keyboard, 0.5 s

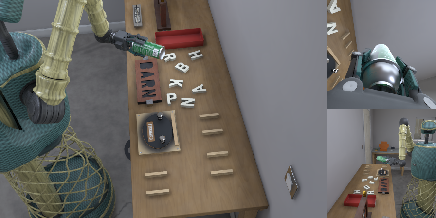R -146 1150 1354, 89 1 -45, 1 -100 0, 64. Camera 1470, -3 77 64, 100 4 0

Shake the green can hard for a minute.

> d34 s16 x10
